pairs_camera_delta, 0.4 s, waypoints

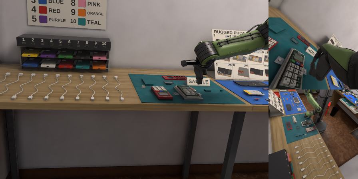R 284 -35 1114, 16 81 57, 8 -58 81, 1, tips 18 34 106, 19 56 108, 7 45 64, -10 42 57. Base. Camera 355, 7 -95 -31

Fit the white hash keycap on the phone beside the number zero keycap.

position x=+0 y=+1 z=+1 grip=-1 thumb thumb_x=+1 thumb_y=+4 thumb_z=-2 index index_x=+0 index_y=-3 index_z=-2 middle middle_x=+0 middle_y=+0 middle_z=+0 ring ring_x=+0 ring_y=-1 ring_z=+0 | base forward=-65 left=-5 turn_left=+9.0
